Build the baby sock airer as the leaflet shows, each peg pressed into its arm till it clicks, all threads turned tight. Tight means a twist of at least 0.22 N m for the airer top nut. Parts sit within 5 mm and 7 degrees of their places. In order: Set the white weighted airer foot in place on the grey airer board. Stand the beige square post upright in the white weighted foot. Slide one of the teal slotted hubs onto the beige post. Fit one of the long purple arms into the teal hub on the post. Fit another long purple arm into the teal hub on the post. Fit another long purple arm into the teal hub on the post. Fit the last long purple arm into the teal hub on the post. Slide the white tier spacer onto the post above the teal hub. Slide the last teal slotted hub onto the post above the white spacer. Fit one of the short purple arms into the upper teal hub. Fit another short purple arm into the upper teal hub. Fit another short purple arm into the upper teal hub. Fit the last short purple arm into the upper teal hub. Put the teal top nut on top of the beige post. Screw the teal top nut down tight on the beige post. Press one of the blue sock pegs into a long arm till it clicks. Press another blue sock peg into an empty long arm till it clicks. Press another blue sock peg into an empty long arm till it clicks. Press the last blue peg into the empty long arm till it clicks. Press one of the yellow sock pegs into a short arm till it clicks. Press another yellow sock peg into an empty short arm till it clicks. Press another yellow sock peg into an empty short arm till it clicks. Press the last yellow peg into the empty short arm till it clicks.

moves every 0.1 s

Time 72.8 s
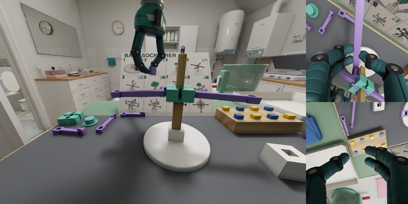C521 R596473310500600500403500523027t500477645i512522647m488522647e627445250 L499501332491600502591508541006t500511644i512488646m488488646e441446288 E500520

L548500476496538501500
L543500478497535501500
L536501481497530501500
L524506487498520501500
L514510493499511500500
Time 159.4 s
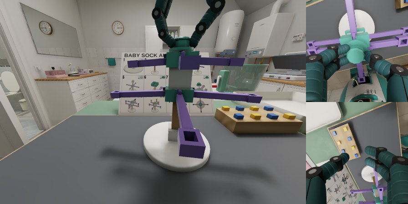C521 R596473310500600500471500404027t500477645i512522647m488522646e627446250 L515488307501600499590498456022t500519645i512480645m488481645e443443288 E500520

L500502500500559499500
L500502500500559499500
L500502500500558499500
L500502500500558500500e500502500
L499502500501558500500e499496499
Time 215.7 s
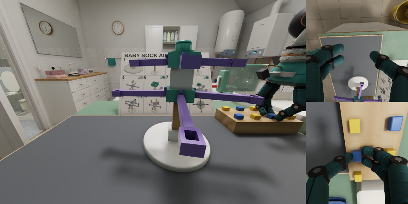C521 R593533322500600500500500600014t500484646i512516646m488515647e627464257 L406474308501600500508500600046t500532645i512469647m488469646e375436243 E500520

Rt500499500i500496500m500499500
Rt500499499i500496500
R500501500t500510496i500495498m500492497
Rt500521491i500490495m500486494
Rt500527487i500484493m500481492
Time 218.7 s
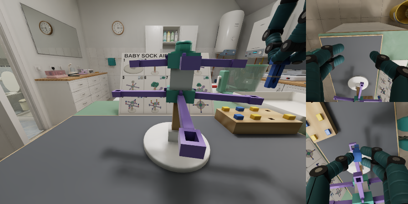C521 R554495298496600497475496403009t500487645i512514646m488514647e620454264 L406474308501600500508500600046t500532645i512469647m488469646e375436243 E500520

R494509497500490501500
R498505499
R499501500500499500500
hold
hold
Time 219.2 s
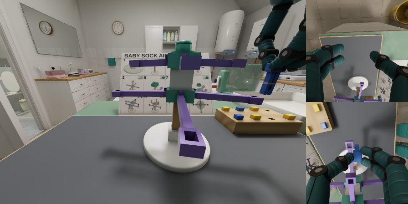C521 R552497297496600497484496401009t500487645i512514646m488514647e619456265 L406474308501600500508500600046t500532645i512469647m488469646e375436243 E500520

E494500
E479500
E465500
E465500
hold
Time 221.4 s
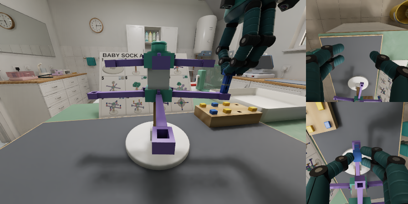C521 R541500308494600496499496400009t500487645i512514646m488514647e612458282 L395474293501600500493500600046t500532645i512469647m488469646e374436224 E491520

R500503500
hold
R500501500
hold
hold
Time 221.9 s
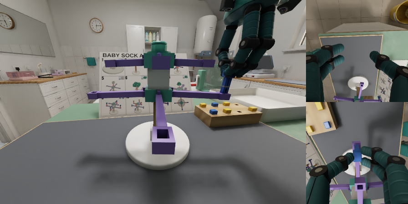C521 R542501308494600496499496400009t500487645i512514646m488514647e612458282 L395474293501600500493500600046t500532645i512469647m488469646e374436224 E491520

R500506500500499501500
R500513500
R500516500500499501500
R500515501
R500513501500499501500
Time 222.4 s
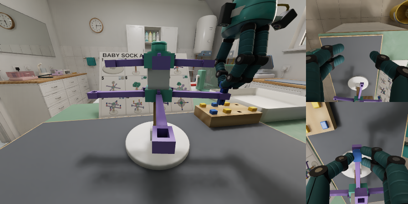C521 R541508309493600496501496400009t500487645i512514646m488514647e613461282 L395474293501600500493500600046t500532645i512469647m488469646e374436224 E491520

R500510501
R502508501501499502500
R504508500501499504500
R505509500500500504500
R503510500500500504500e508501493
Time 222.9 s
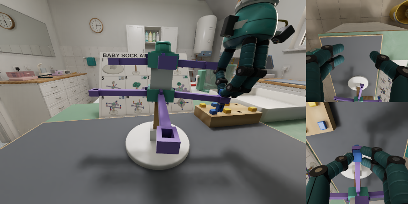C521 R543512309487599497502497400009t500487645i512514646m488514647e616463280 L395474293501600500493500600046t500532645i512469647m488469646e374436224 E491520

R502511500500500504500
R501513500
R501512500499500501500
R500509500t500523488i500483493m500481492
R500503500499500498500
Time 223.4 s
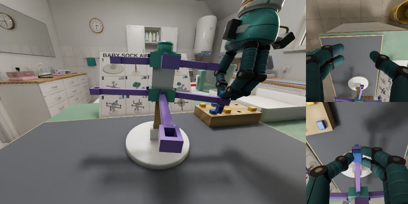C521 R543513309484599497502497400009t500487645i512514645m488514646e619463278 L395474293501600500493500600046t500532645i512469647m488469646e374436225 E491520

R498497500499500496500
R496493500500501494500
R495491500500501493500
R496491500
R498493500
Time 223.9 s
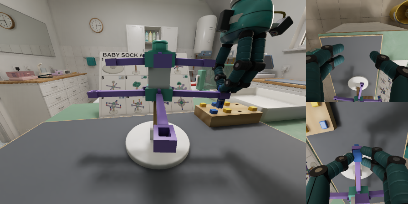C521 R541509309492600497502497400009t500487645i512514646m488514647e614462282 L395473293501600500493500600046t500532645i512469647m488469646e374436224 E491520

R500496500
hold
hold
hold
R500502500t500512495i500491497m500489496
R500504499t500499500i500499500m500499500
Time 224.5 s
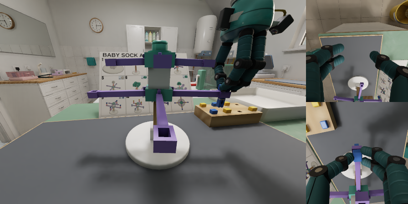C521 R541509309492600497501497400010t500487645i512514646m488514647e614461282 L395474293501600500493500600046t500532645i512469647m488469646e374436224 E491520

Rt500499500i500501500m500501500
R501502500t500498500i500503500m500503500
Rt500498500i500504500m500504500
R500498500t500493500i500507500m500507500
R500486500i500505500m500506499
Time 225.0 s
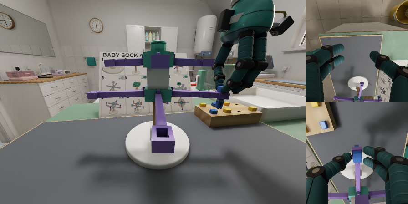C521 R541509309492600496501497400022t500480645i512520646m488520647e614462282 L395474293501600500493500600046t500532645i512469647m488469646e374436224 E491520

R502476503500499499500i500503500m500503499
R510482519501498498500t500498500
R519497535501497498500
R524512543501496498500
R525521544501495498500e497507503
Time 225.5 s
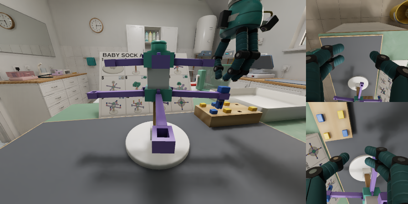C521 R550506324495600497507498400027t500477645i512522646m488522646e612461283 L395474293501600500493500600046t500532645i512469647m488469646e374436224 E491520

R526524544502495497500
R525524544503496497500
R522525540502496497500
R519523535502497498500
R514521524502498498500
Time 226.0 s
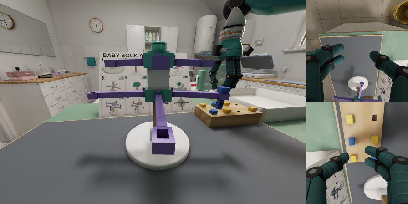C521 R562519345499600499514500401027t500477645i512522646m488522646e608466286 L395474293500600500493500600046t500532645i512469647m488469646e374436224 E491520

R508519513
R503511505
hold
hold
R499514499500499501500
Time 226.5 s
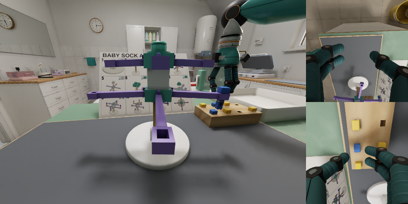C521 R563523347500600501514501401027t500477645i512522646m488522646e607469287 L395474293501600500493500600046t500532645i512469647m488469646e374436224 E491520

R498526499
R498528500
R499521500
R500512500
hold
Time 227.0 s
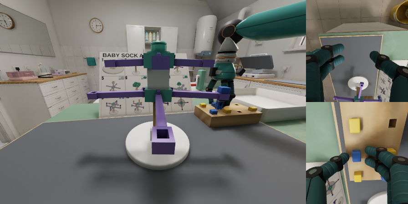C521 R563534347499600500515500401027t500477645i512522646m488522646e607474287 L395474293501600500493500600046t500532645i512469647m488469646e374436224 E491520

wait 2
Rt500504500i500497500m500496500
Rt500505500i500496500
R500500500t500505500i500496500m500496500
Rt500505500i500496500m500496500
Rt500505500i500496500m500496500
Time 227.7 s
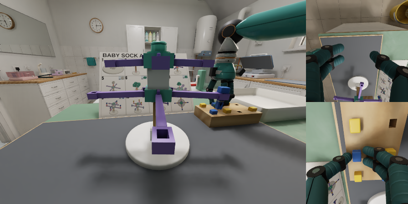C521 R563534347499600500515500401018t500482645i512518646m488518646e607474287 L395474293501600500493500600046t500532645i512469647m488469646e374436224 E491520

Rt500505500i500496500m500496500
Rt500501500i500496500m500495500
Rt500504498i500498499m500497499
Rt500514494i500491496m500491496
Rt500522489i500485493m500485493
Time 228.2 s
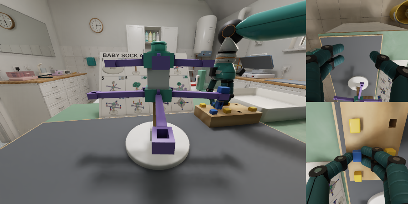C521 R563534347499600500515500401011t500486645i512515646m488514646e607474287 L395474293501600500493500600046t500532645i512469647m488469646e374436224 E491520

R500499500t500524487i500483492m500483492
R500493500t500523488i500483493m500482492
R500485500
R500476500
R499469499500502500500e501483500
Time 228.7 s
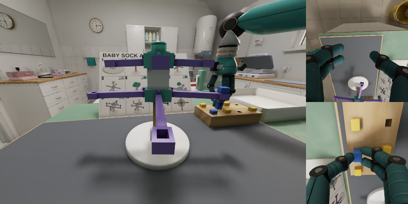C521 R562528347499600500515501401010t500487645i512514646m488514646e607472287 L395474293501600500493500600046t500532645i512469647m488469646e374436224 E491520

R494463498500511500500
R488460496500523500500
R481457495500533500500
R478458494500540499500
R477459494500543499500
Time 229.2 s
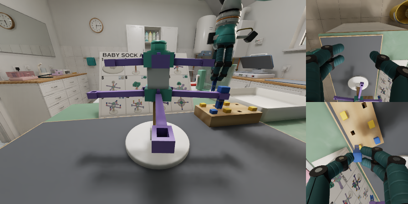C521 R555506345500600501469501405009t500487645i512514646m488514646e604462289 L395473293501600500493500600046t500532645i512469647m488469646e374436224 E491520

R477459494501543500500e484479506
R476459493501543500500e483474505
R477459493501543500500e481467503
R477461493500543500500e480464501
R476459493501543500500e479466499
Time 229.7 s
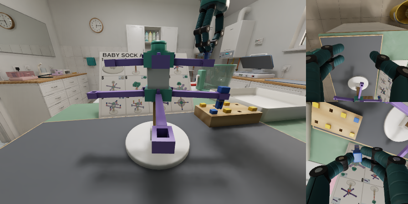C521 R542483341501600502410502457009t500487645i512514646m488514646e594446291 L395473293500600500493500600046t500532645i512469647m488469646e374436224 E491520

R472468492501543500500e476471500
R467474491502543500500e475474499
R462487490502543501500e473483503
R457495488502543501500e472489504
R455499487502543501500e470491504
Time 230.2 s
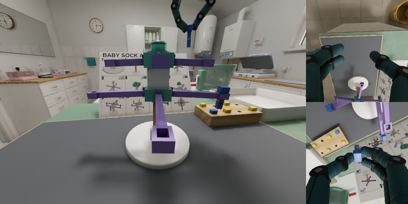C521 R524472335503600503406502535009t500487645i512514646m488514646e580435292 L395474293500600500493500600046t500532645i512469647m488469646e374436224 E491520

R454500487502543501500e467491503
R454500487502544501500e464492502
R454501487502544501500e463492500
R455500488502542501500
R458501488502539501500
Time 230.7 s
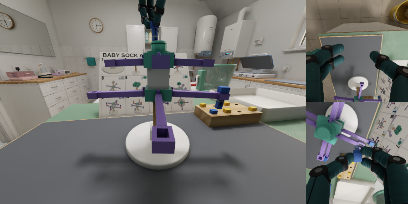C521 R499472328504600503460499592009t500487645i512514646m488514646e560430292 L395474293500600500493500600046t500532645i512469647m488469646e374436224 E491520

R464500490503533501500
R472500492502526501500
R485500495501515501500
R495500499
R500500500500501501500
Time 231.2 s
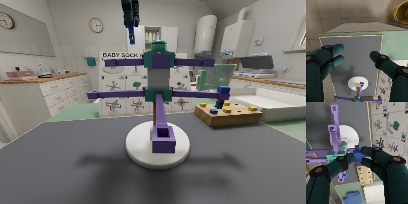C521 R487472325505600504498496600009t500487645i512514646m488514646e549429291 L395474293501600500493500600046t500532645i512469647m488469646e374436224 E491520

hold
R501500500500500500500
hold
B494505500
R500500500 B486513499
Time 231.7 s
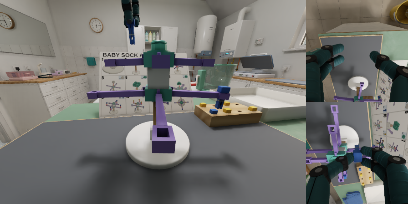C521 R487472325504600503499497600009t500487645i512514646m488514646e549429290 L395474293500600500493500600046t500532645i512469647m488469646e374436224 E491520

B479520499
L497499495501500500500 B478521499
L498500498 B483516499
hold
hold
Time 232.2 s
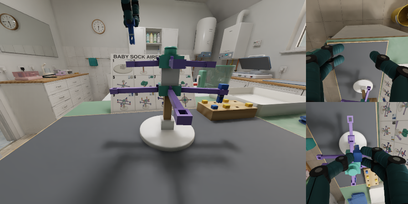C521 R486472324505600504499496600009t500487645i512514646m488514646e550429292 L395474293501600501493499600046t500532645i512469647m488469646e375436225 E491520

hold
hold
hold
hold
hold
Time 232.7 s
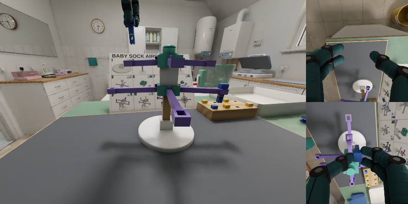C521 R487472325504600504499496600009t500487645i512514646m488514646e550429291 L395474293500600501493499600046t500532645i512469647m488469646e374436224 E491520

hold
hold
hold
R489507498
R478517498
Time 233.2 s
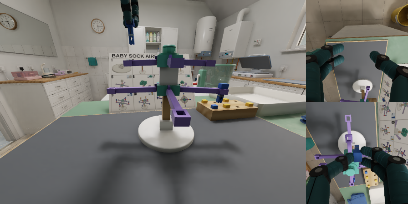C521 R485473325504600504499496600009t500487645i512514646m488514646e548430291 L395473293500600501493499600046t500532645i512469647m488469646e374436224 E491520

R469528498
R466534498
R476537498
R489537498
R497531499e501511505
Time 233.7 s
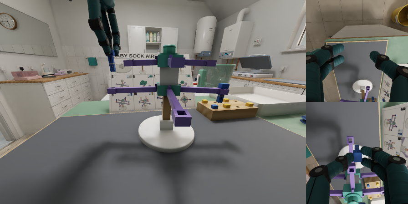C521 R472491323505600503499497600009t500487645i512514646m488514646e537439292 L395474293500600501493499600046t500532645i512469647m488469646e374436224 E491520

R500522500
R500510500
R500503500
Rt500521490
hold
R500500499
